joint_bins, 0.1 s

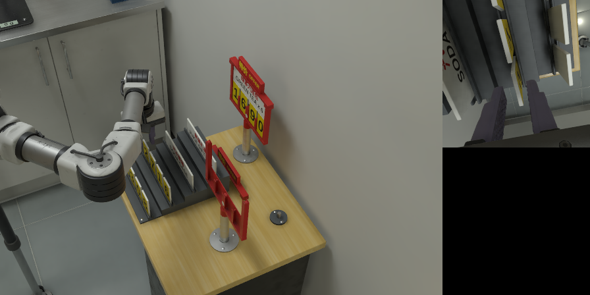R joints 45 94 -96 125 -90 83 154, 616 116 109, 0 0 -100, -96 -28 0, 25. Torso joints 674. Camera 623 -1024 1288, 13 67 -73, 99 -17 1

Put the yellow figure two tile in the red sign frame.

128 128 127 128 127 128 128 57 128
